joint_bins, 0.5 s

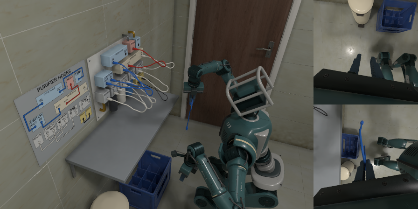R joints 142 7 -98 77 134 -110 139, 360 -11 1014, 5 -18 -98, -94 -35 2, 5. L joints 129 103 -95 136 103 -108 27, 271 384 815, 20 -3 -98, -14 -99 0, 28. Torso joints 130. Base. Camera 101 1151 1763, 32 -77 -56, -92 -39 1

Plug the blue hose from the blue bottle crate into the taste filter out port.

127 128 129 128 127 128 129 0 130 128 126 128 128 128 128 65 165 128 128 128
